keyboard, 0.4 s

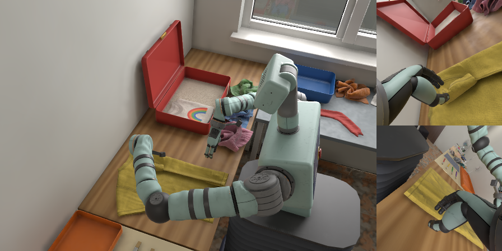R 151 1098 1061, 0 100 1, -49 1 -87, 26, tips 13 20 104, 18 59 105, 3 58 105. L -121 1099 1014, 1 100 -1, 10 -1 -100, 22, tips 13 -23 104, 18 -57 105, 4 -59 105. Base. Camera 1171, 3 67 75, 100 -4 0

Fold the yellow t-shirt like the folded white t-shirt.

R> d33 f25 s39 q3 x4 thumb 0 2 0 index 0 -1 0 middle 0 -1 0 L> a28 f25 w65 z3 thumb 0 3 0 index 0 -1 0
